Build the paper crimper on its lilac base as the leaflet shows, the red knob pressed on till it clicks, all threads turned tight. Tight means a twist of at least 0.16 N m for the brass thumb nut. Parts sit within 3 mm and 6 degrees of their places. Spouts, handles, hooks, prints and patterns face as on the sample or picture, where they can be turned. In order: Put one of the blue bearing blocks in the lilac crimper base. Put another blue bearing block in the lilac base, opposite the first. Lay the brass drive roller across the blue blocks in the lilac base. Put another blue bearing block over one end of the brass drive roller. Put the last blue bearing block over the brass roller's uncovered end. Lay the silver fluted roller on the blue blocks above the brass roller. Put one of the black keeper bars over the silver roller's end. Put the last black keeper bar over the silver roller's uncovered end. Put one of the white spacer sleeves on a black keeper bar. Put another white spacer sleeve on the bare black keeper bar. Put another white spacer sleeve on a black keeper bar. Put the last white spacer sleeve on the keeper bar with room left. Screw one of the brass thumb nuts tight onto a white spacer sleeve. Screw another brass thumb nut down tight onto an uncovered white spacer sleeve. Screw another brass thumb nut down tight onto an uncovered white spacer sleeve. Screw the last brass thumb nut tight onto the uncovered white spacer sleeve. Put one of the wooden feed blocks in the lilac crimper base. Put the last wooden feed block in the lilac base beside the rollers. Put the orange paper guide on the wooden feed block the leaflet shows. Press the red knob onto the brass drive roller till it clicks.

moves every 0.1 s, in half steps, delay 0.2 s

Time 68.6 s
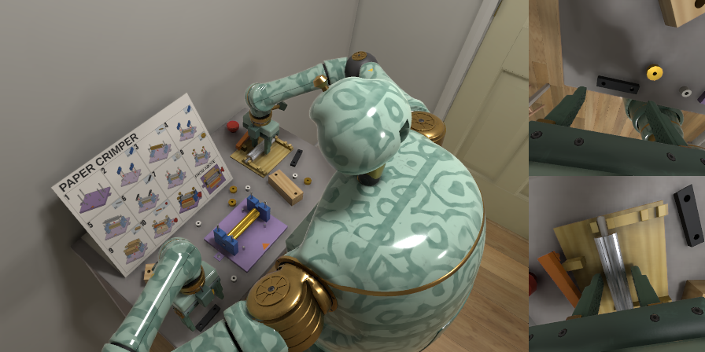C551 R496746478501600500577499436042e564668480 L464738340516598487564500577087e436677277

R500498500500500500474
hold
hold
hold
hold
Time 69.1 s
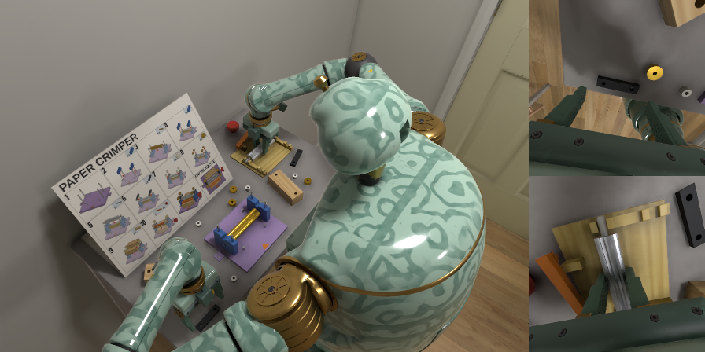C551 R495746478501600500577499436026e564668480 L464738340516598487564500577087e436677277

hold
R501474497 L502514499
R499450488 L502528499502498499500
R493440454 L502536499
R488444419e483464500 L502534499500498500500
R484450397500500500500e471464496 L500530500
R483456393e460466491 L500524500500500500474
R481460390 L502514499
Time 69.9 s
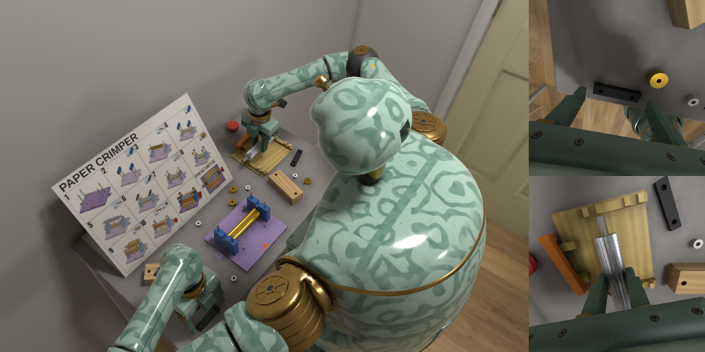C551 R494734467500600501577500436027e561660480 L464745340517598487562499578087e437681277

R483460389
R481462387
R481466387
R481468387
R481470387
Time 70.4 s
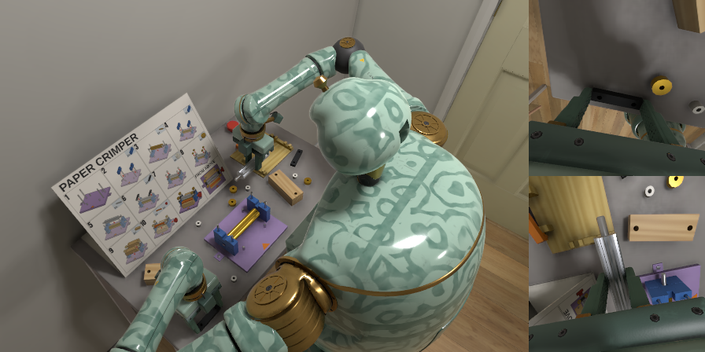C551 R489724439501600500577500436026e546652475 L464747340517598487563499578072e437681277

R481472387
R483478389
R484504402
R488534421
R493548454
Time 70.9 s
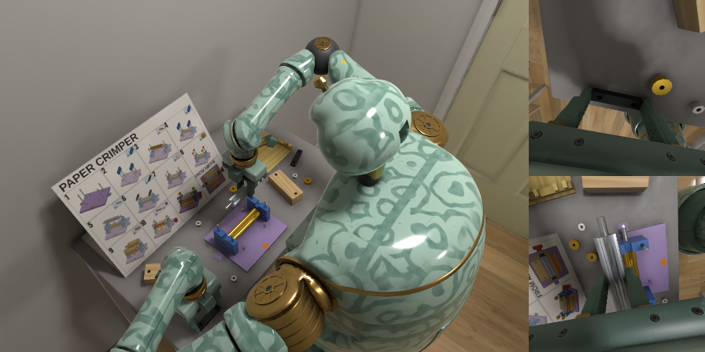C551 R484718410500600501577500436026e528646461 L464747340517598488562499578072e437681277

R497544485
R500528500
hold
hold
hold
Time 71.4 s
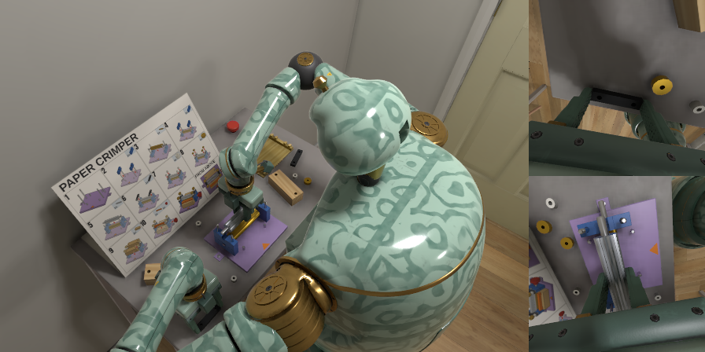C551 R483728401500600500577500436026e523652457 L464747340517598488563499578072e437681277

R500510500
R500522500
R500526500
R500522500
R502518499
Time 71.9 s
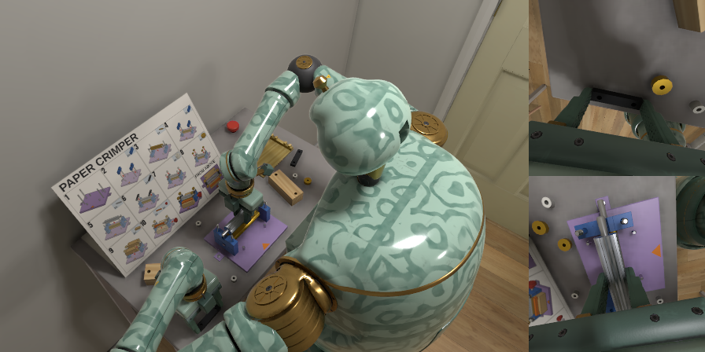C551 R482732402500600500577500436026e523655457 L464747340517598488563499578072e437681277

R502516499
R500510500
hold
hold
R500502500500500500510
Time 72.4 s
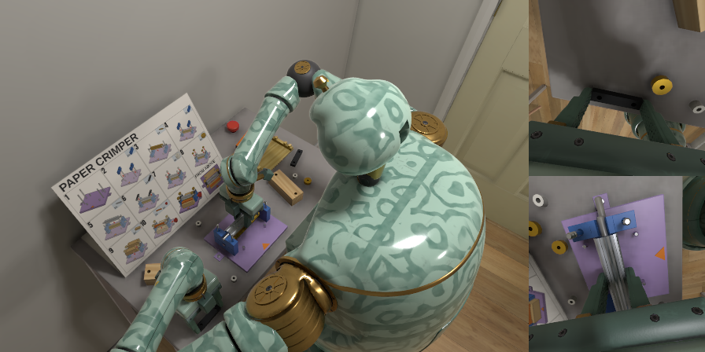C551 R482735402500600500577500436027e522658457 L464747340517598488563499578072e437681277

hold
hold
hold
R502484499 L499492498
R500462500 L500468500
R509442513501508502500 L504438509500492500500
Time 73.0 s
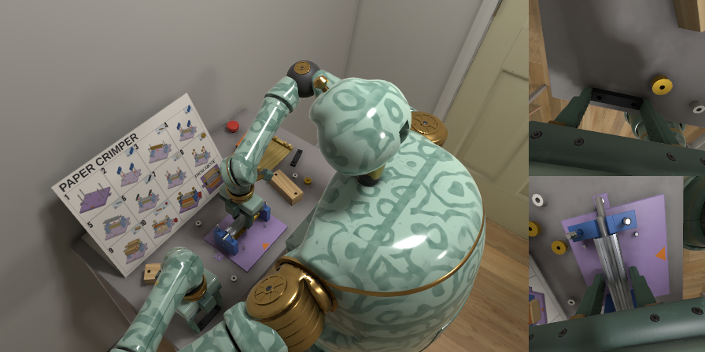C551 R483736402501600500577500436037e522658457 L464747340517598488562499578072e437681277

R525432536500520500500 L508416526500476500500
R539442565500534500500 L511422545500456500500
R551466586500544500500 L515446565499440498500
R558490596500550500540 L516466576499430498500
R558506601499552498540 L516474581500428500500
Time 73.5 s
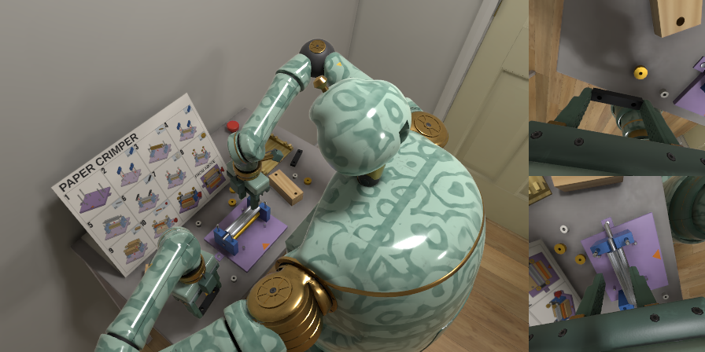C551 R490721413499600500561501421037e534645466 L466730348520598493538499592072e433675283

R558516601499552498539 L516474581500428500500
R557524599502552499500 L518474580502426499500
R556528597502552499500 L515474579502426499500
R558530596502552499500 L514474578500426500500
R560532595500552500500 L513476576500428500500
